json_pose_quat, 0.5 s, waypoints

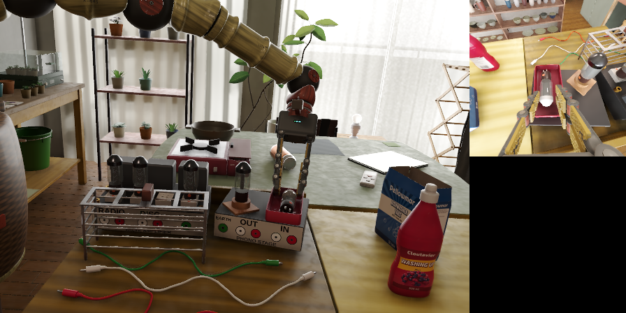R 703 352 110, 10 -63 -77, -99 -16 1, 37. Base. Camera 863 -489 445, -31 90 -31, 94 35 6
{"arm": {"position": [0.703, 0.352, 0.110], "rotation": [0.224, 0.715, -0.610, 0.258], "gripper": 0.037}, "base": [0.000, 0.000, 0.000]}

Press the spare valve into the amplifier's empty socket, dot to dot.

{"arm": {"position": [0.703, 0.352, 0.150], "rotation": [0.221, 0.716, -0.610, 0.257]}}
